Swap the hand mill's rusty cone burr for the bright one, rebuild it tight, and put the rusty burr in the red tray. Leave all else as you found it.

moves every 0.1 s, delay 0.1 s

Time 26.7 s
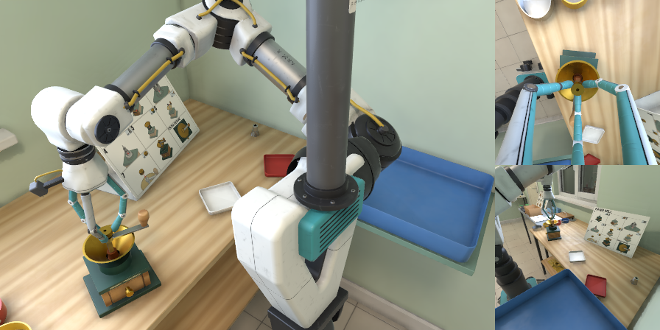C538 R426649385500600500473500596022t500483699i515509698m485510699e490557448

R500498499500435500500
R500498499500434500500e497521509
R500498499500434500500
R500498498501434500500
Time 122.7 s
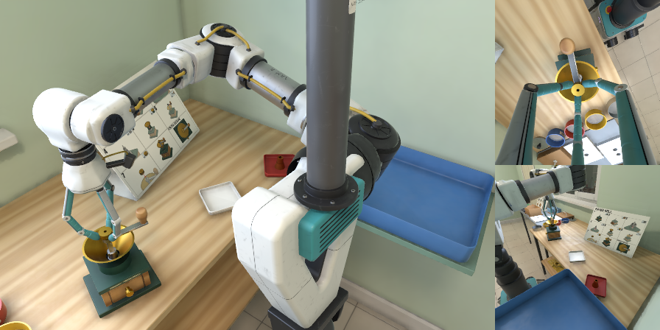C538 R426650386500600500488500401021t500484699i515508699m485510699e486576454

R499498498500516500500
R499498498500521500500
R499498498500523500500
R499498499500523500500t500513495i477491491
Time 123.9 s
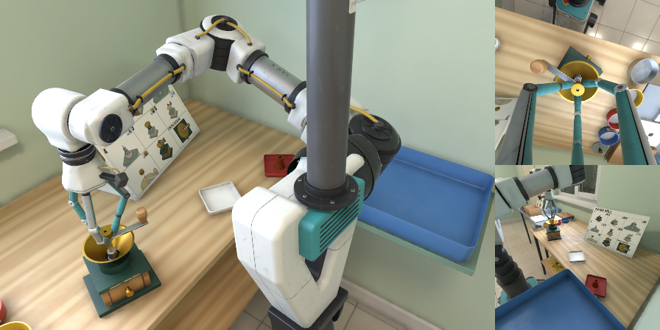C538 R426650386500600500421500439022t500483698i515508699m485509699e487571453

R499498499500523501500
R499498499500524501500e503491499
R499498499500524500500
R499498499501524500500
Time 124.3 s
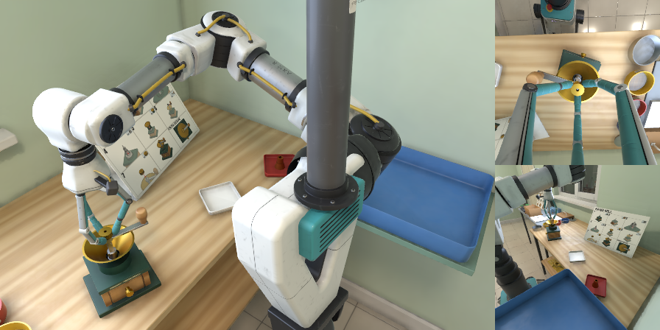C538 R426650386500600500407500464022t500483698i516508699m485509699e487569453

R499498499500523500500
R499498500500524500500
R499498500500524500500i476494491m517488493
R499498499501524500500
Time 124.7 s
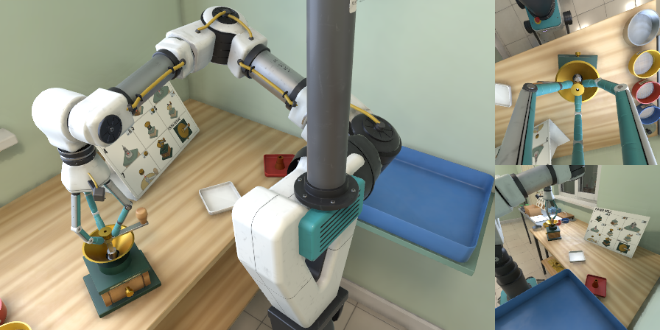C538 R425650386500600500400500493022t500483698i515509699m487510698e488567452

R500498498500524500500t501515496i476491491m513487494
R500498498500524500500e503491498
R500498499500523500500
R500498498501518500500t501515495i477490491m513486493
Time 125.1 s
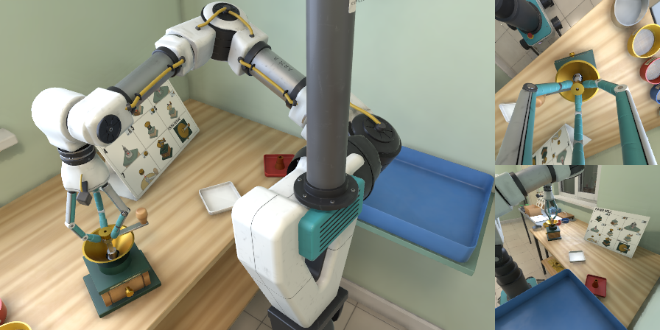C538 R425650386500600500403500523021t500482699i515509699m487510698e488564451

R500499498500513500500
R500498499500509500500
R500498500500508500500t501515495i479492492m513483493
R500498500501508500500
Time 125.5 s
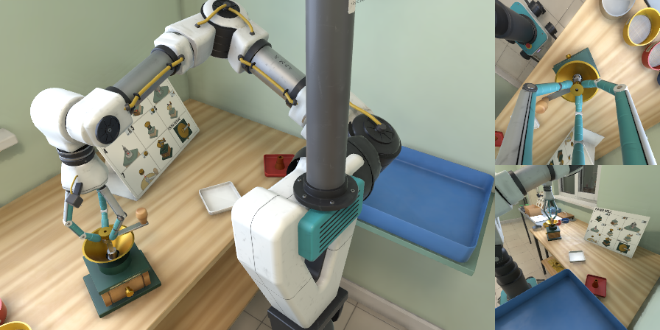C538 R425650385500600500407501538021t500482699i514507699m487511698e489562450

R500498500501509501500
R501498500500514501500t501516495i478494492m512481493
R501498500500519500500
R501499500500522500500t501516495i478496492m511479493
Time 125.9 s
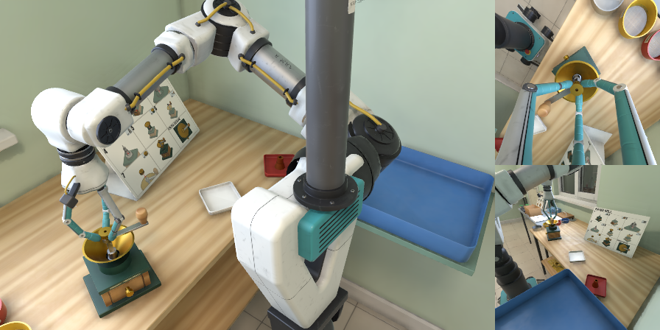C538 R425650385500600500415500553021t500482699i515505699m487512698e489561450

R500499500501522500500
R501499500501516500500t501515496i477498492m510478493
Rt501515496i476499492m509477493
R500499499500497500500
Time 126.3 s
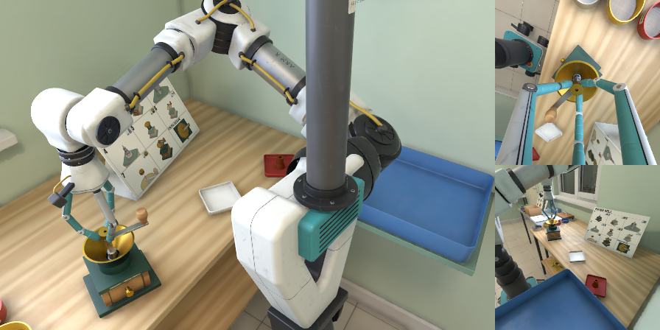C538 R425650385500600500427500569021t500482699i515505699m487512698e489559449

Rt501516495i476500492
hold
hold
hold
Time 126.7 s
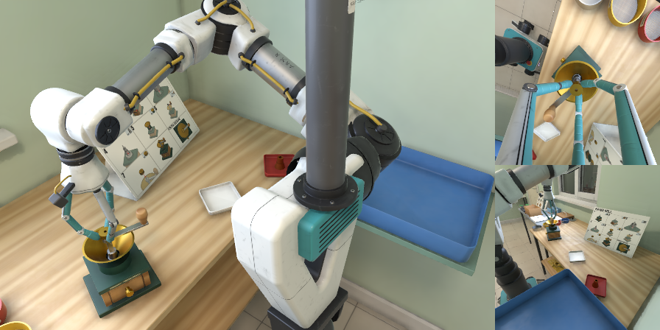C538 R425650385500600500424500565021t500482699i514506699m487511699e489560449

Rt501510497i487498496m508489496
R501498499t500502500i498500500m501498500
R501489499t500499500i501500500m499500500
R501477499500500500500t500498500i501501500m498500500
R502461498t500498499i500501499m498500499
R506451497500498500500t500497500i503503500m497501500
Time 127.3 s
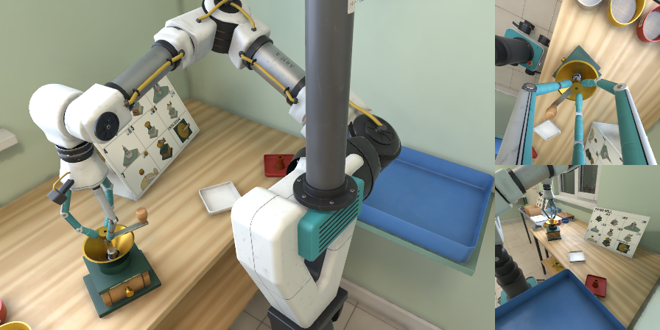C538 R425646386500600500424500566025t500480699i516506699m485512699e490559449

R516449493500494500500t500492500i509507500m491503500e515476498
R527451489500489500500t500497501i505504501m496500501
R536458486500486499500t500494500i507505500m493502500
R540466485500484499500t500491500i509506500m491504500
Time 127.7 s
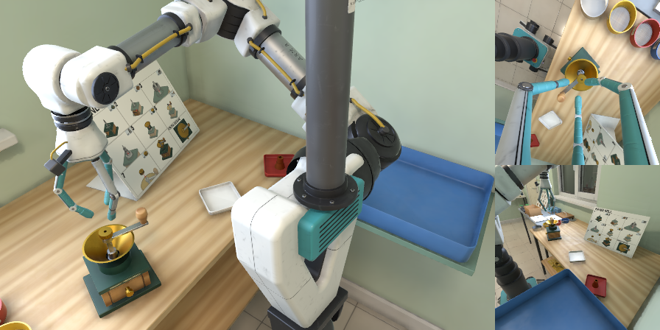C538 R432627383499600500419499558038t500474700i522512699m479514699e497549449

R534475487500486499500t500485500i513508500m486507500
R526482490501490499500t500484500i514509500m485508500
R514490494501494499500t500483500i515509500m484509500
R506496496500498499500t500483500i515509500m485509500
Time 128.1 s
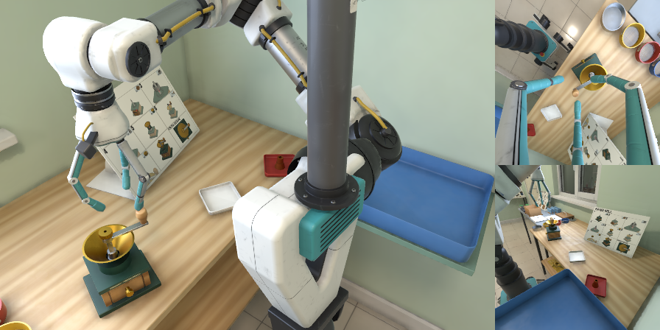C538 R443619380499600500411499546069t500459700i535520699m465520699e501546450

Rt500483500i515509500m485509500
Rt500486500i513507500m487507500
R500499499500500500500t500492500
hold
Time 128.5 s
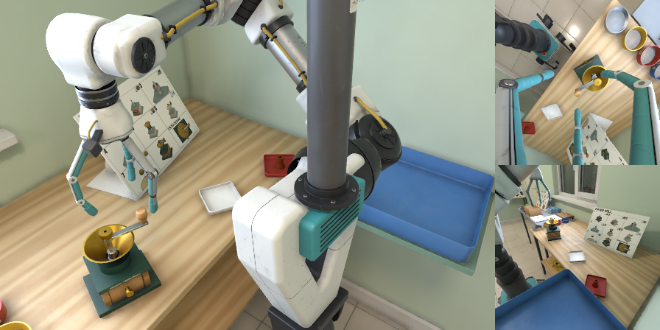C538 R444618379500600500410500544113t500437700i554531700m446531699e501546450

hold
hold
hold
hold
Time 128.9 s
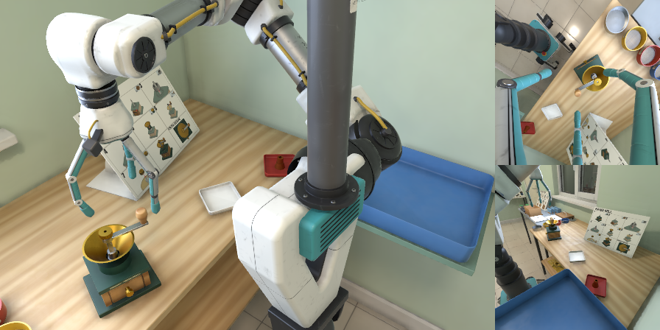C538 R444618379500600500410500544120t500434700i557533699m443533699e501546451

hold
hold
hold
hold
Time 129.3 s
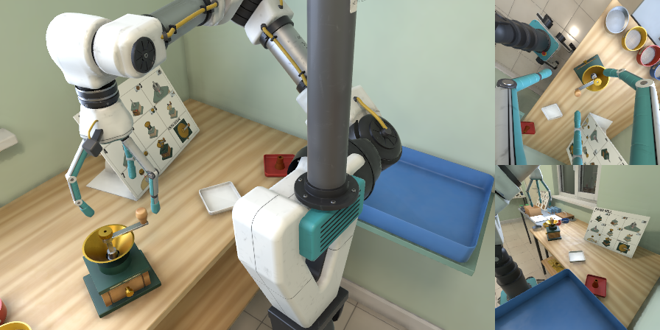C538 R444618379500600500410500544120t500434700i557533699m443533699e501546451

done
